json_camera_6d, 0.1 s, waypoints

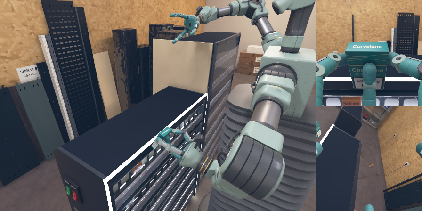R 110 -393 983, -69 56 -46, -71 -41 57, 142, tips 0 -82 147, 71 41 147, -71 41 147. L 24 123 697, -80 -46 37, 59 -72 36, 40, tips 0 35 146, 30 -23 149, 9 6 129. Camera 616, 0 -89 -45
{"right": {"position": [0.110, -0.393, 0.983], "rotation": [-0.126, -0.718, -0.684, -0.713, -0.414, 0.566], "gripper": 0.142, "thumb": [0.000, -0.082, 0.147], "index": [0.071, 0.041, 0.147], "middle": [-0.071, 0.041, 0.147]}, "left": {"position": [0.024, 0.123, 0.697], "rotation": [-0.099, -0.509, -0.855, 0.586, -0.724, 0.363], "gripper": 0.040, "thumb": [0.000, 0.035, 0.146], "index": [0.030, -0.023, 0.149], "middle": [0.009, 0.006, 0.129]}}

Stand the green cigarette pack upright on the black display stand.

{"right": {"position": [0.110, -0.392, 0.983], "rotation": [-0.125, -0.719, -0.684, -0.713, -0.415, 0.566], "gripper": 0.142, "thumb": [0.000, -0.082, 0.147], "index": [0.071, 0.041, 0.147], "middle": [-0.071, 0.041, 0.147]}, "left": {"position": [0.022, 0.112, 0.687], "rotation": [-0.130, -0.528, -0.839, 0.568, -0.733, 0.374], "gripper": 0.025, "thumb": [0.000, 0.027, 0.144], "index": [0.024, -0.014, 0.147], "middle": [0.009, 0.005, 0.130]}}
